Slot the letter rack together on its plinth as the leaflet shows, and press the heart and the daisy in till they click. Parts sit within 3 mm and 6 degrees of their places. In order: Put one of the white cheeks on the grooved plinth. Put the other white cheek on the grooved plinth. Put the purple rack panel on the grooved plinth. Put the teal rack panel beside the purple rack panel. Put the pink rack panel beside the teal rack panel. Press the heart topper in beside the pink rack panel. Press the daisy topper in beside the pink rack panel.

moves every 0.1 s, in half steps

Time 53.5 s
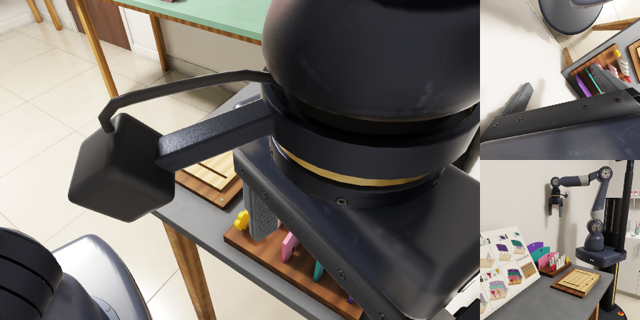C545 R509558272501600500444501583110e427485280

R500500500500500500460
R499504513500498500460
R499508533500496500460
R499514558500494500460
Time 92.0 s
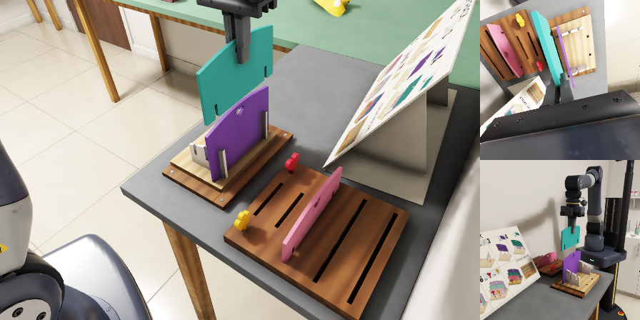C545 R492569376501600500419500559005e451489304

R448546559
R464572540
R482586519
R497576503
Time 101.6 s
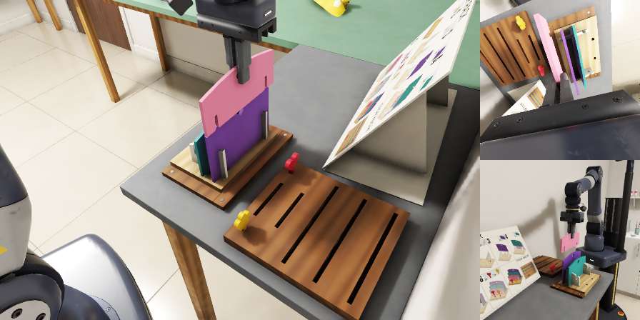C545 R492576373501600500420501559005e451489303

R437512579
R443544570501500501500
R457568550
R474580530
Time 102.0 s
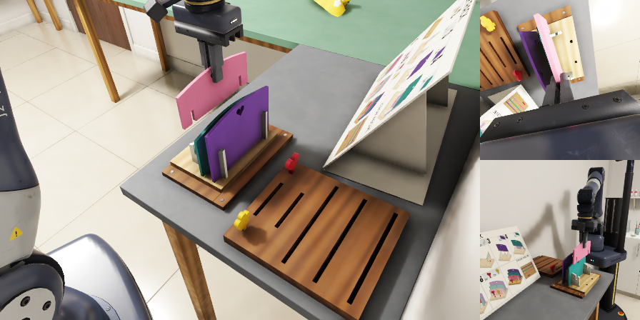C545 R481586386501600500420500559005e451493314

R487574513
R496556501501500501500
R500530497
R500512497
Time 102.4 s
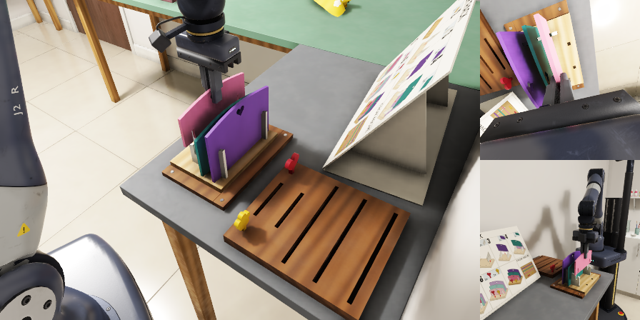C545 R480597388500600501420500559005e452496320

R501502499
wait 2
R500498497
hold
R501498496
hold
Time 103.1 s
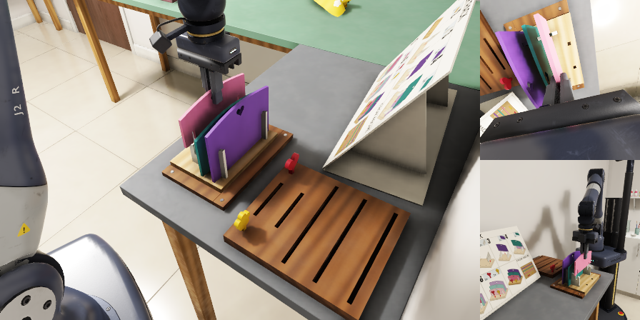C545 R480597387500600501420500559005e452496320

R500498497
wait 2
R500504497
R500510497
R500518497
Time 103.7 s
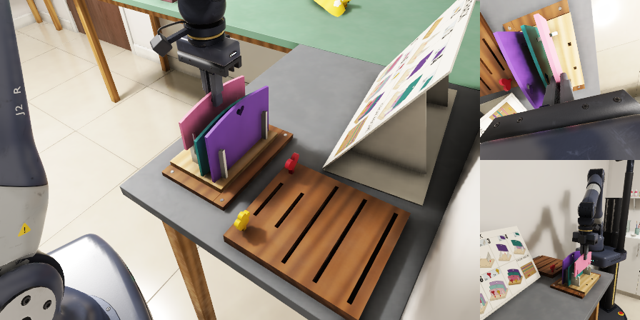C545 R480599387500600501420500559005e453496320

R500524497
R500528497
R500528497
R500528497
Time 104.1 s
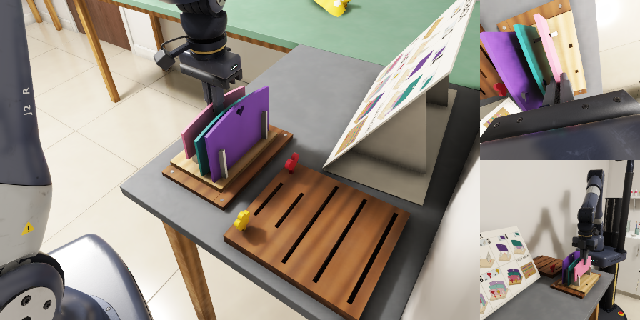C545 R480604387500600501420500559005e454498323

R500528500
R500528500
R500526497
R500518497
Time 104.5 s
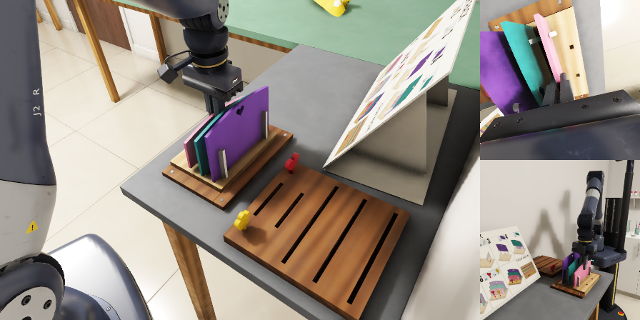C545 R480611387500600501420500559005e455500326

R500512497
R500506497
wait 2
R500498497500500500500
hold
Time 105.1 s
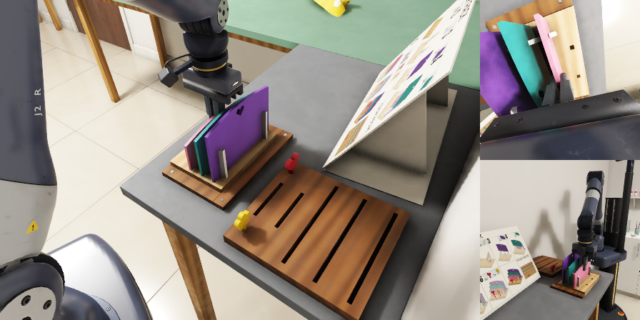C545 R480612387500600501420500559005e455500326

hold
hold
R501498499500500500512
hold
hold
